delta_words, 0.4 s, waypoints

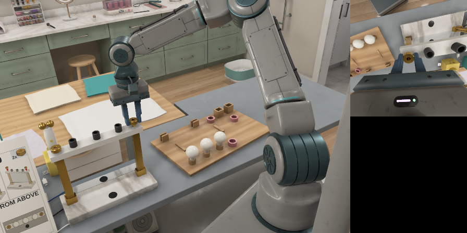R -159 511 845, 1 100 0, -91 1 -41, 26. Camera 759, -3 51 86, 100 5 0

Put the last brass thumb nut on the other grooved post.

R down 2 tipaway 0 close 10
